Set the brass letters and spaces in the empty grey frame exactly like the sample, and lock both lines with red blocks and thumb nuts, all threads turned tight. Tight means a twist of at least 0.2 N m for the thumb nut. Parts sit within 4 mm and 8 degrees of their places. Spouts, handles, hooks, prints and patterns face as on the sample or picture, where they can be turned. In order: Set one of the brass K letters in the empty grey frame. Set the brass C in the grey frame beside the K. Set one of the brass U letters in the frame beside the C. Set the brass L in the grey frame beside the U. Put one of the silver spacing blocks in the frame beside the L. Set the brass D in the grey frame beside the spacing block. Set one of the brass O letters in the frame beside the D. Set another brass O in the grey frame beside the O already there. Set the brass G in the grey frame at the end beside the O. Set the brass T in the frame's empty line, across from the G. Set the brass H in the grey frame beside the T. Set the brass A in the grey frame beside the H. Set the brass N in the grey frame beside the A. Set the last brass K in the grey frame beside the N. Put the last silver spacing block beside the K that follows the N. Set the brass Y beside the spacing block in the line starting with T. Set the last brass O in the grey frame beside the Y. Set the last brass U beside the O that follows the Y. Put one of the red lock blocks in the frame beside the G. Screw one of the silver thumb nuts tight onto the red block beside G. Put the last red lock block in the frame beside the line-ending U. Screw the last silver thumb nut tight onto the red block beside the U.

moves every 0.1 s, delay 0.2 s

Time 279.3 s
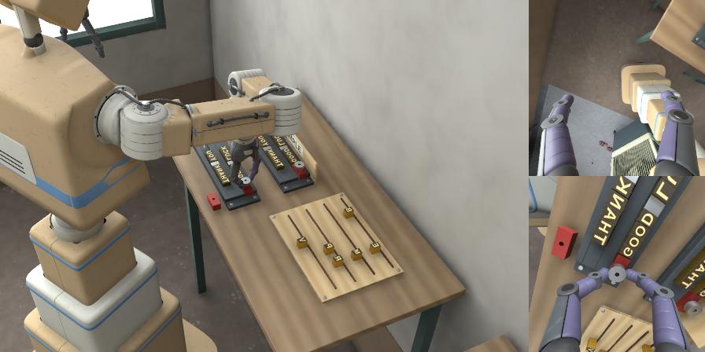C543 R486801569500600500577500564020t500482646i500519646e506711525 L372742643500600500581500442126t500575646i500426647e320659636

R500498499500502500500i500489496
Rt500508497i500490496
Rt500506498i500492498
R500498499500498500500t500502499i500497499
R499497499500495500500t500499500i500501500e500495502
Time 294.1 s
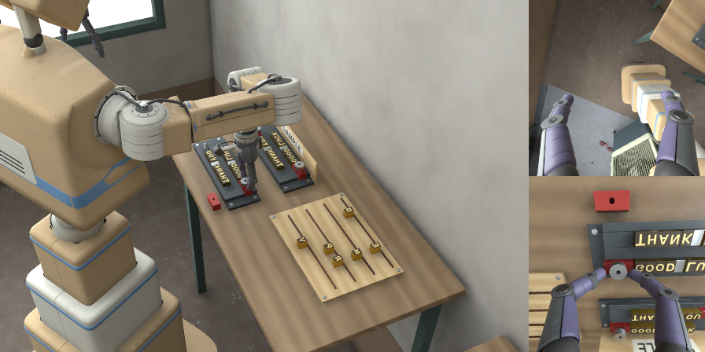C543 R487800570500600500465500594033t500475646i500525646e506705527 L372742644500600500581500442126t500575646i500426647e320659636

hold
R498500499t500511500i500489500
R497501500501500500500t500506498i500492498
R497501500t500503500i500497500
Rt500506498i500492497
Rt500517494i500478492
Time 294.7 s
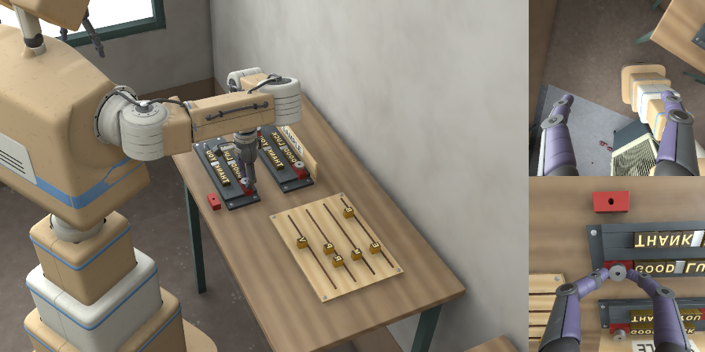C543 R486801570500600500466500594023t500480646i500520646e506706527 L372742644500600500581500442126t500575646i500426647e320659636

R499499499500501500500t500526488i500466483
R499499499500511500500t500527487i500464481
R498499499500521500500e499502501
R498498499500522500500
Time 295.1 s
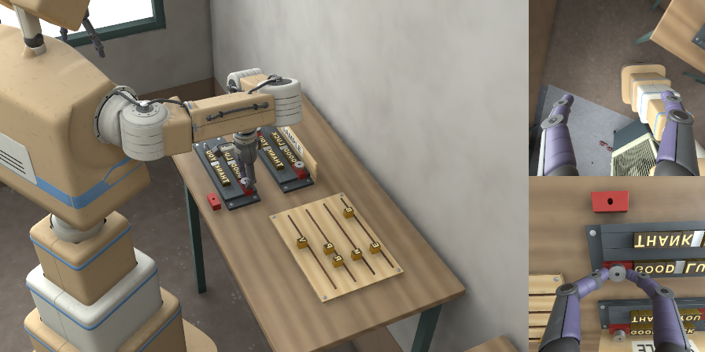C543 R487801570500600500468500595020t500482645i500518646e506706527 L372742643500600500581500442126t500575646i500426647e320659636

R499499499500517500500
R500499499500509500500t500523489i500468484
Rt500525487i500465481
Rt500525488
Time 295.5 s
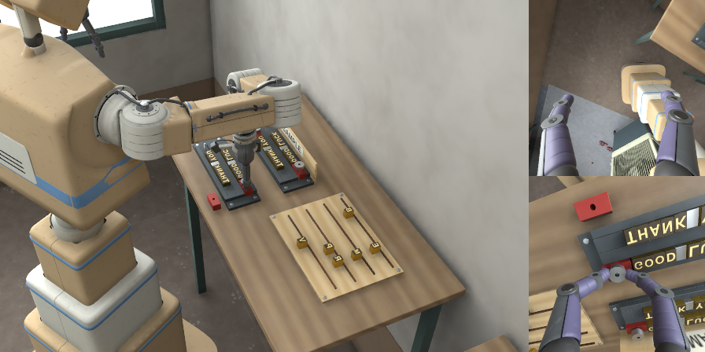C543 R486801570500600500494500600018t500483645i500518645e506707527 L372742643500600500581500442126t500575646i500426647e320659637

hold
Rt500519491i500473487
Rt500507498i500490497
Rt500499500i500501500
Rt500497500i500503500
Rt500496500i500504500
hold
R499498499t500498500i500501500
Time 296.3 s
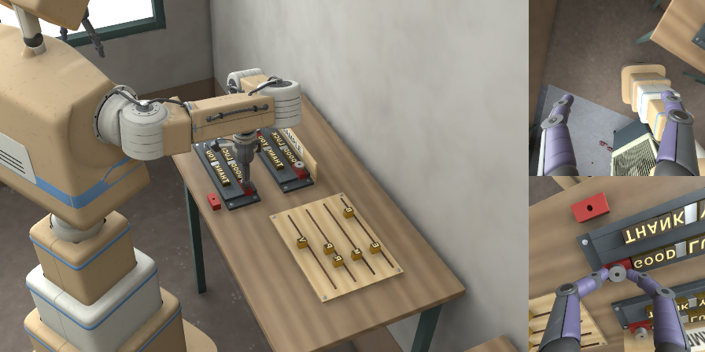C543 R486801570500600500495500600024t500480646i500521646e506707527 L372742644500600500581500442126t500575646i500426647e320659636

Rt500498500i500501500
Rt500498500i500501500
hold
R499497499i500501501
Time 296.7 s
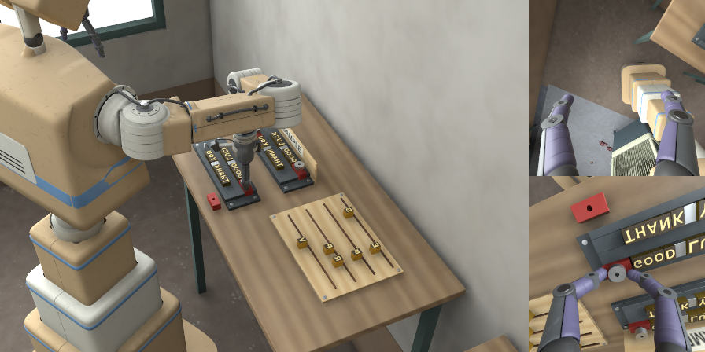C543 R486801570500600500495500600030t500476646i500523646e506707527 L372742644500600500581500442126t500575646i500426647e320659637

R498491498500496500500i500501501
R496487497500490500500t500499500
R491488495500480500500
R488491493500471500500
R485494492500464500500e499492504
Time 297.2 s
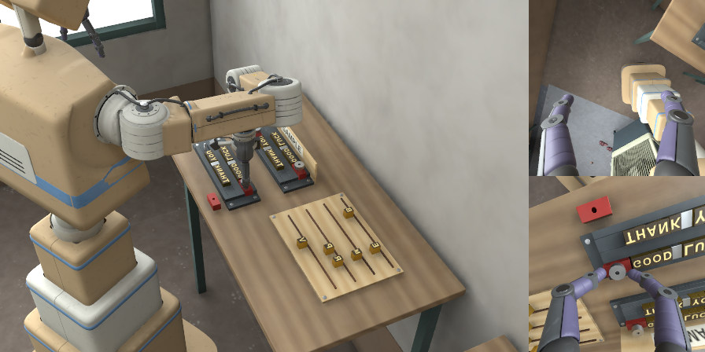C543 R485797569500600500485500599032t500475646i500524647e507704526 L372742644500600500581500442126t500575646i500426647e320659637

R484497492500461500500e498493505
R483498491500460500500e497496506
R483498491500459500500e497496506
R483499491500459500500e497496506
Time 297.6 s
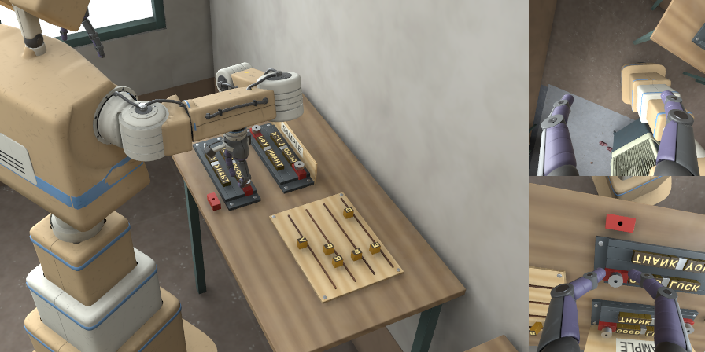C543 R479796566500600501437500578033t500475646i500524647e506701528 L372742644500600500581500442126t500575646i500426647e320659636

R483499492500458500500
R484499492500459500500
R484500491500460500500
R485502492500462500500
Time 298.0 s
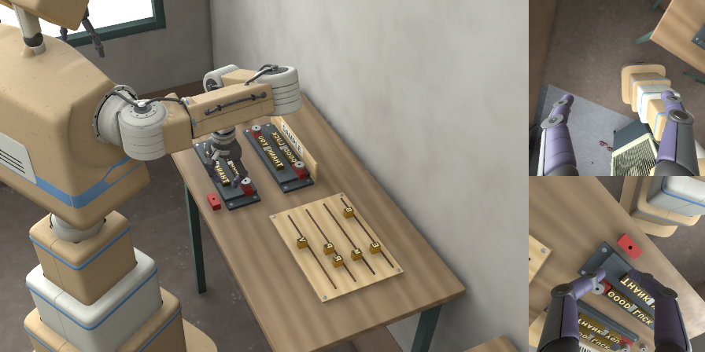C543 R472796563500600501404500527033t500475646i500524647e505700530 L372742643500600500581500442126t500575646i500426647e320659637

R485505492500465500500
R488510494500472500500
R492513495500479500500e494506508
R496512497500488500500e495506506
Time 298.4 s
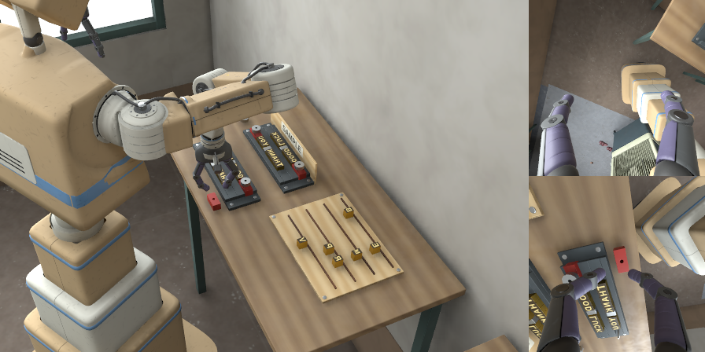C543 R466798560500600501404500473033t500475646i500524647e503702533 L372742644500600500581500442126t500575646i500426647e320659637

R498507498
R499503498500499500500
hold
hold
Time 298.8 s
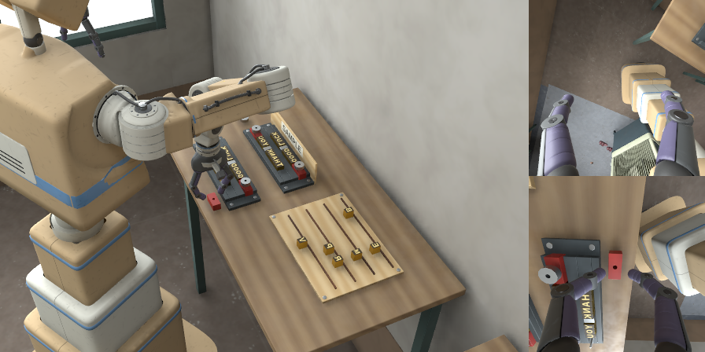C543 R464802559500600500409500459033t500475646i500524647e502704535 L372742644500600500581500442126t500575646i500426647e320659636

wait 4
R500501499t500502500i500495499
R500503498500501500500t500510497i500483494
R500504498t500503499i500494498
R500504499t500512496i500483494
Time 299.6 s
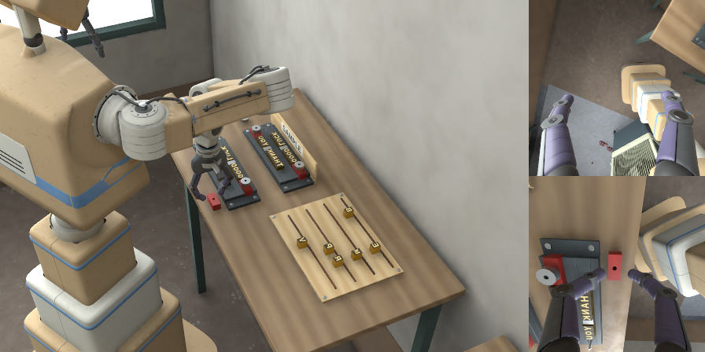C543 R464803559500600500409500459029t500476646i500522646e502705535 L372742644500600500581500442126t500575646i500426647e320659636

R499503499t500498502i500507503
R498502498
R495501497t500493503
R493502496t500493503
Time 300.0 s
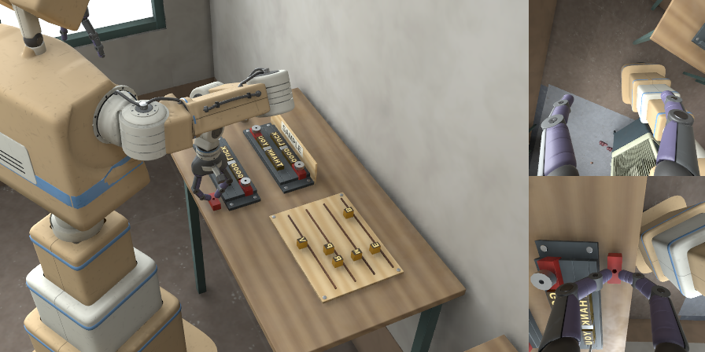C543 R464805559500600500409500459011t500485643i500512644e502706535 L372742644500600500581500442126t500575646i500426647e320659636

R494502496t500494503
R496502497t500495502
R499501498t500497502
R501500499
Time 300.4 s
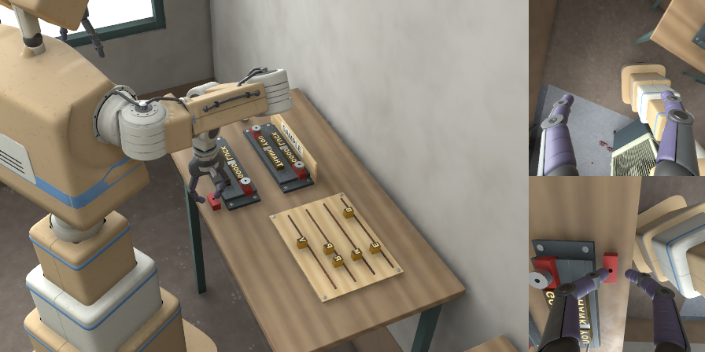C543 R462804558501600501409501459025t500479646i500520646e501706536 L372742644500600500581500442126t500575646i500426647e320659637

R502500500
R503500500
hold
R501500499
